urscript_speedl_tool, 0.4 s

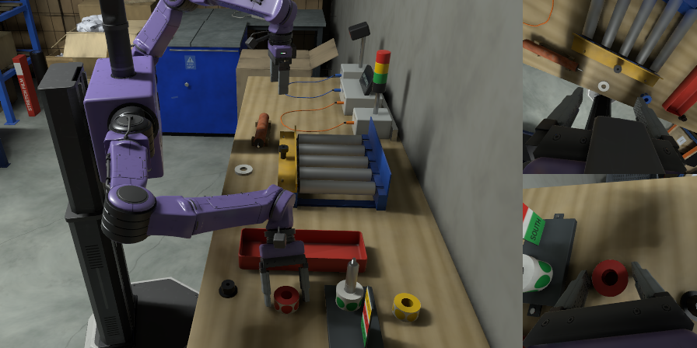R 55 777 729, 10 79 -61, -99 0 -16, 75. L 52 498 1314, 0 100 0, 20 0 -98, 94. Base. Camera 1649, 0 53 85, 100 0 0

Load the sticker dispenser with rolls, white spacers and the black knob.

speedl(in_tool([0.000, 0.000, 0.001, 0.00, 0.00, 0.00]), a=5) # right
rq_move(136) # right
speedl(in_tool([0.000, 0.000, 0.000, 0.00, 0.00, 0.00]), a=5) # left
rq_move(0) # left
set_base([0.000, 0.000, 0.000])
